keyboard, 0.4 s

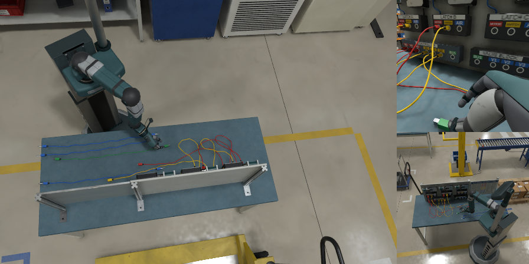R -39 1855 651, 63 77 11, 25 -7 -96, 13, tips 15 27 125, 15 67 125, 6 44 74. Base. Camera 2802, 10 92 37, 99 -11 0

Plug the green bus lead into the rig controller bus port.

> d24 f39 w3 q2 x1 thumb -1 1 0 index 0 -1 0
